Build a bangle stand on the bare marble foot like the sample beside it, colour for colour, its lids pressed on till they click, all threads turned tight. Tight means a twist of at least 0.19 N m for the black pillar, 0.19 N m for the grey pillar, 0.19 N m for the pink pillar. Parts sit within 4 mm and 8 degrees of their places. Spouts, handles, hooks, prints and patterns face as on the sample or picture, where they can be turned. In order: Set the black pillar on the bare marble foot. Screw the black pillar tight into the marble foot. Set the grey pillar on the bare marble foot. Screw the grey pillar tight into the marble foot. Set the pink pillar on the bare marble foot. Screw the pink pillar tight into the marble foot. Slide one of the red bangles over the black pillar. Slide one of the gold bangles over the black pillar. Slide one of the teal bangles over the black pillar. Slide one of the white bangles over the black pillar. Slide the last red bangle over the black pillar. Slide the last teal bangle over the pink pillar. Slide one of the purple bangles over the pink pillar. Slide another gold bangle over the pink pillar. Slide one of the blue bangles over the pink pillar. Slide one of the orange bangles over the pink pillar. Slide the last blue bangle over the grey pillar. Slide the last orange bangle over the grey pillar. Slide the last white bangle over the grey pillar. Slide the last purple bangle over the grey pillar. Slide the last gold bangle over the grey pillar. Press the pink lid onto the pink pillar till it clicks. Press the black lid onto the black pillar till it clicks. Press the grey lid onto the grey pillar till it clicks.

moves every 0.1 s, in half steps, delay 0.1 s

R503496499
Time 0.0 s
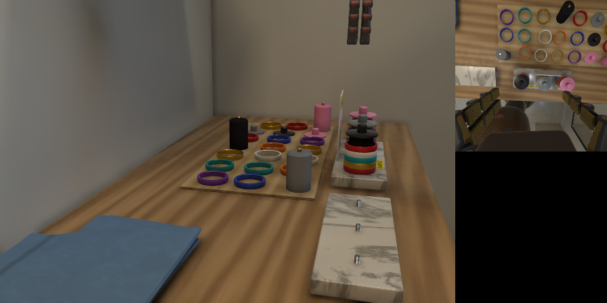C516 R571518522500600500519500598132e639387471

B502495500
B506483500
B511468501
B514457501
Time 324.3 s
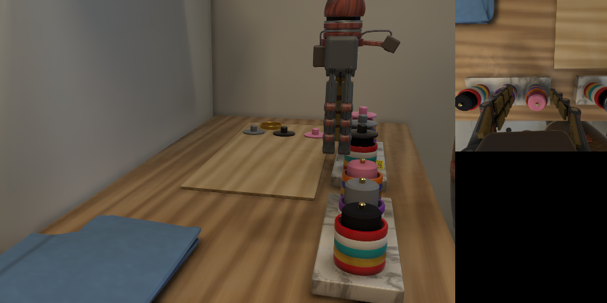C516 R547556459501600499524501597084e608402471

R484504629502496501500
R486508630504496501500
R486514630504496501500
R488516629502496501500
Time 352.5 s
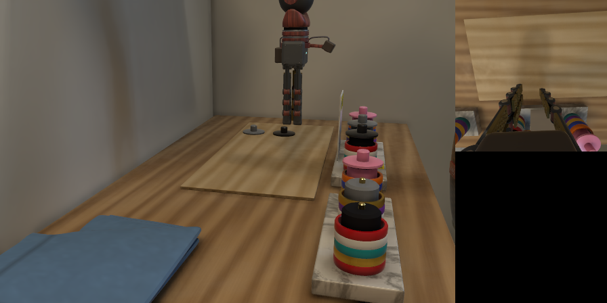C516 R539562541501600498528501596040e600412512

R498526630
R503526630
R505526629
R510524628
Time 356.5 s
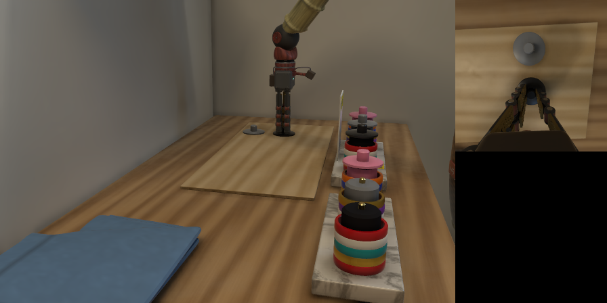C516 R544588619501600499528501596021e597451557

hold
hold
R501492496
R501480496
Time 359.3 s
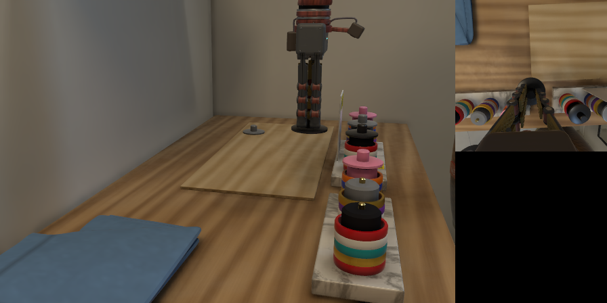C516 R539550476500600501528499596019e607401480

R506490365
R508494365
R509498366
R511502367
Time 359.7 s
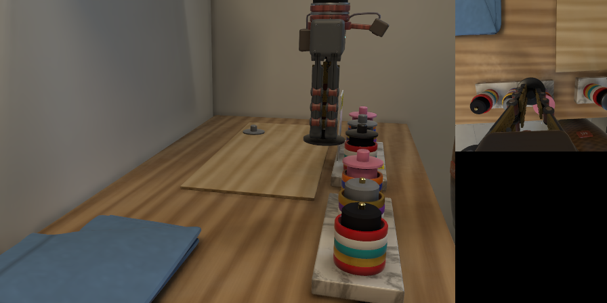C516 R540549448500600501528499596019e608401468

R511506367
R512510370
R512516376
R510518397
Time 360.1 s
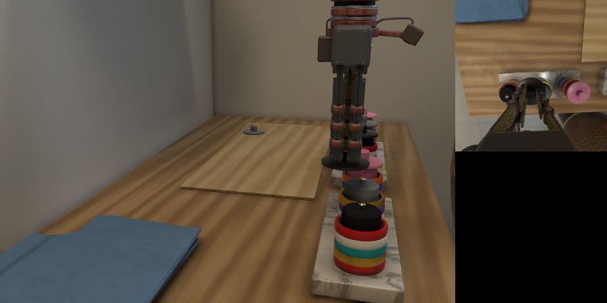C516 R543551419501600501528499596019e607405454

R508518419
R506512446
R503508469
R503502486
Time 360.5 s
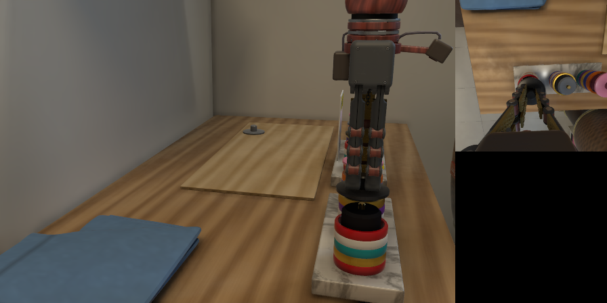C516 R544555404501600501528499596019e605409444

hold
hold
hold
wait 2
R502496505
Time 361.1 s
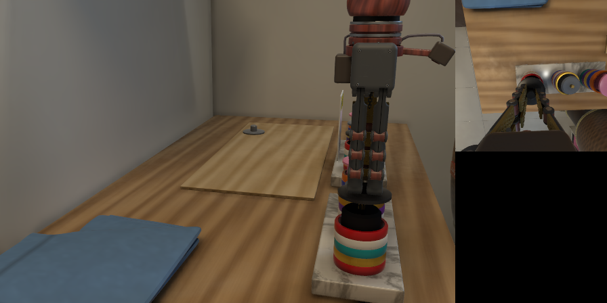C516 R544556403501600500528500596019e605410443

hold
hold
hold
R501506503
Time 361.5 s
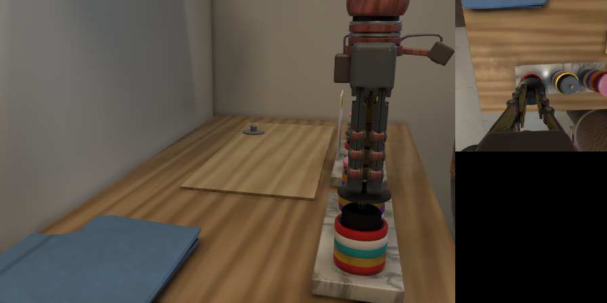C516 R544556403501600500528500596019e605410444

R501514503
R503516503
R501514503
R503516503
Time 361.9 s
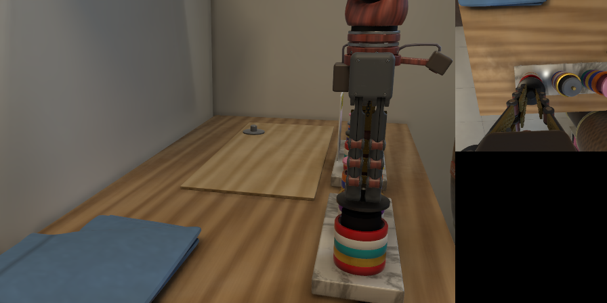C516 R544559403501600500528500596019e604412443

R504516501
R504518501
R504528501
R504536501
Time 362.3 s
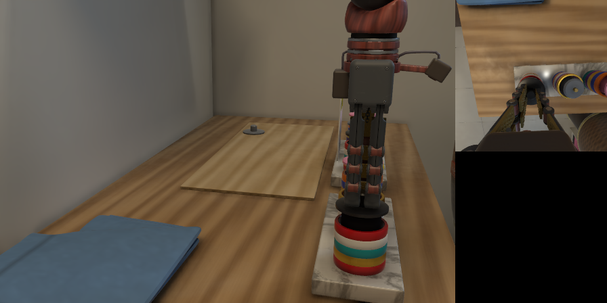C516 R544561403500600500528500596019e602414442

R503542503
hold
hold
R503528503
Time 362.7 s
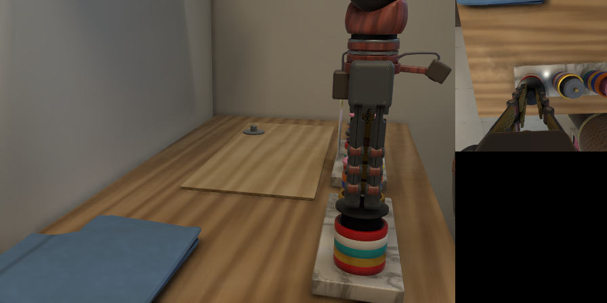C516 R544561403500600500528500596019e601414441

R503514503
R503502503
R505494504
R505490504
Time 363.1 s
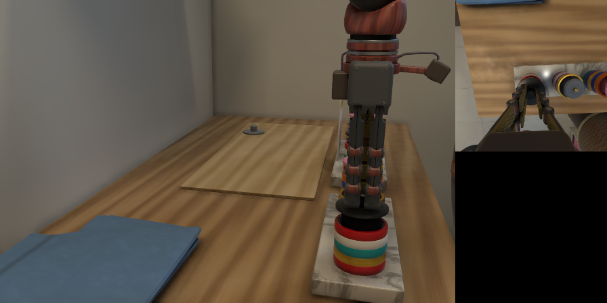C516 R544561403501600500528500596019e602414442

hold
hold
R504490501500500500520
hold
hold
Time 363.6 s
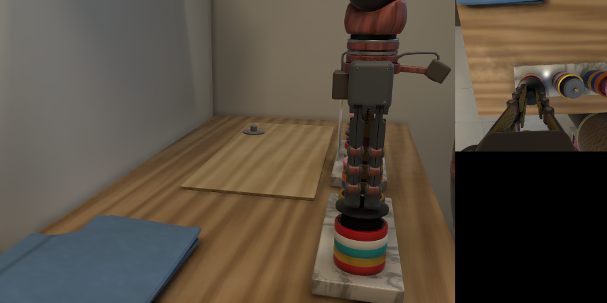C516 R544561403501600500528500596019e603413442

hold
R503494503
hold
hold
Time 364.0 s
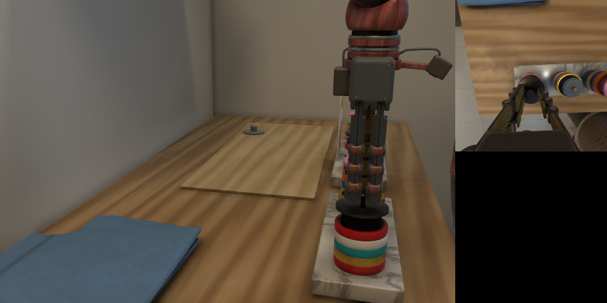C516 R544560403501600500528500596036e603412443

hold
R504490501
R504474501
R503462510
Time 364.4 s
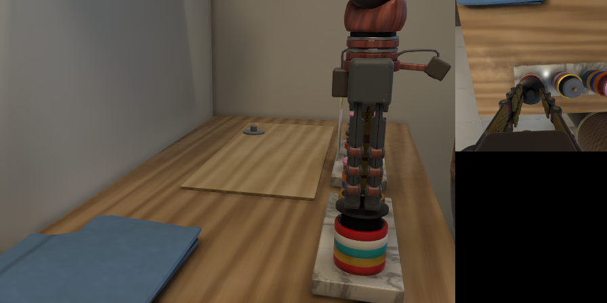C516 R544560403501600500528500596040e603412443

R499458523
R497462552
R493474590
R489486616
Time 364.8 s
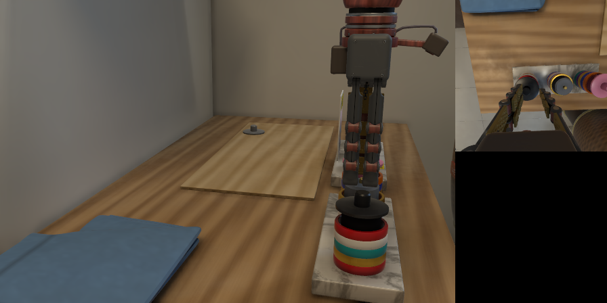C516 R544553409501600500528500596040e606407447

R488494629
R489496633
R488498635
R488498635502500501500
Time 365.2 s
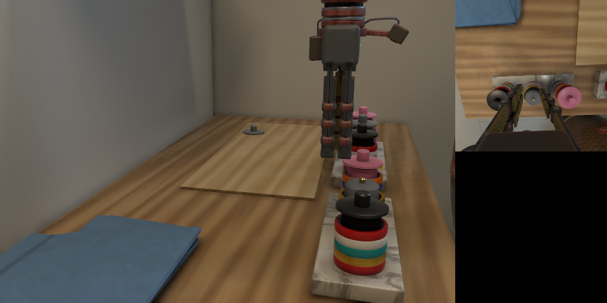C516 R541551435501600499528501596040e607404461

R488500635
R488500635
R486504634
R486508634
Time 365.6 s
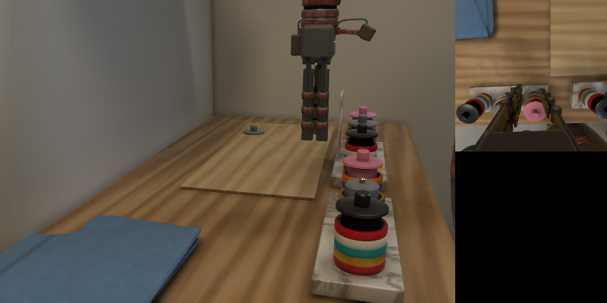C516 R538551463501600499528501596040e606402474

R487514632
R487516632
R489520633
R488520635
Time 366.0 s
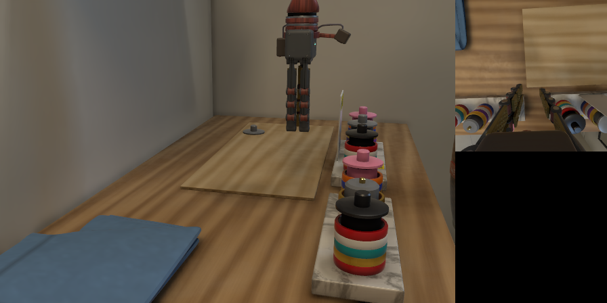C516 R535555491501600498528501596040e602405486

R486522634
R487522632
R487522632
R487520632
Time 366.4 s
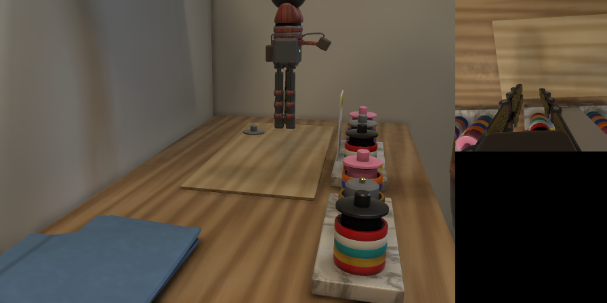C516 R532560520501600498528501596040e597410501

R489520633
R487522632
R487522632
R487522632
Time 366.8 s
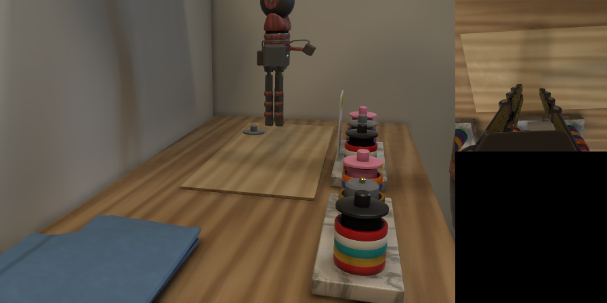C516 R529565551501600498528501596040e592421520

R487520632
R486520630
R486522630
R486522630
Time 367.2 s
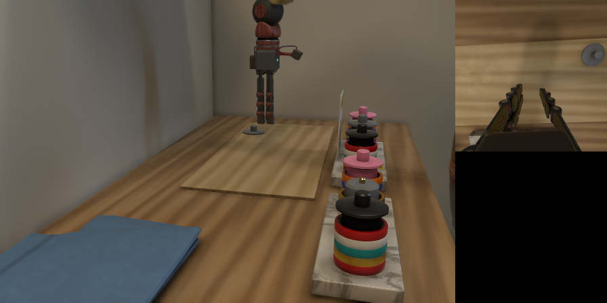C516 R526570576501600498528502596040e590430532

R486520630
R487520626
R489520622
R489520610
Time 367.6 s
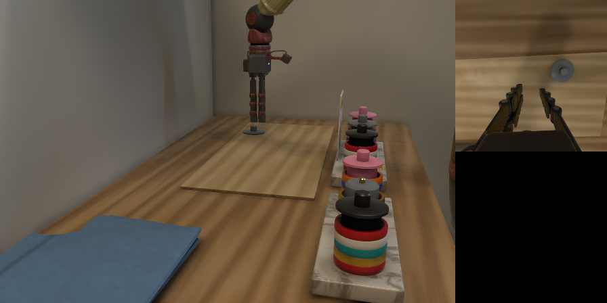C516 R523575604501600498528502596040e588445547

R490518591
R493514562
R496508537
R497502518
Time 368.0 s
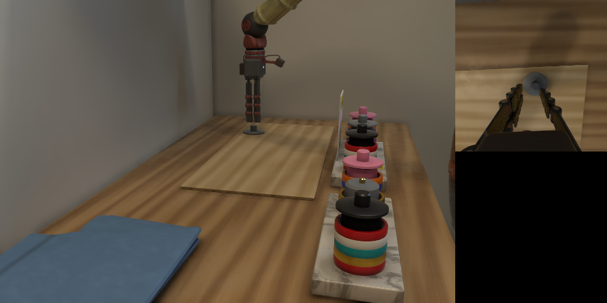C516 R521579624501600498528502596040e587462557

hold
hold
hold
hold
